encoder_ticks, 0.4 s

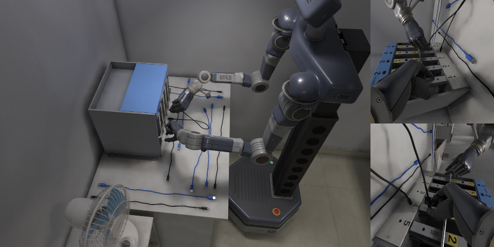R joints 11 15 -20 81 51 -48 -119, 587 -62 121, 81 4 -58, -3 100 2, 0, tips 14 36 125, 17 58 126, 6 45 64, -10 43 57, -22 41 51. L joints 13 18 -6 84 50 -68 -116, 582 141 146, 72 -3 -69, -1 100 -5, 9, tips 15 -30 124, 15 -64 126, 7 -44 74, -10 -40 66, -21 -39 60. Torso joints 630. Base. Camera 384 950 1234, 9 -63 -77, -99 -11 -2
2176,2215,1822,2974,2627,1506,693,0,14,36,125,17,58,126,6,45,64,-10,43,57,-22,41,51,2192,2257,1980,3009,2617,1280,732,9,15,-30,124,15,-64,126,7,-44,74,-10,-40,66,-21,-39,60,630,0,0,2048

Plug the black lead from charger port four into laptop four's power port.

2170,2225,1822,2961,2624,1518,702,1,16,45,122,17,50,123,6,45,64,-10,43,57,-21,41,52,2192,2257,1980,3008,2617,1280,732,9,15,-30,124,15,-64,126,7,-43,74,-10,-40,66,-21,-39,60,630,0,0,2048
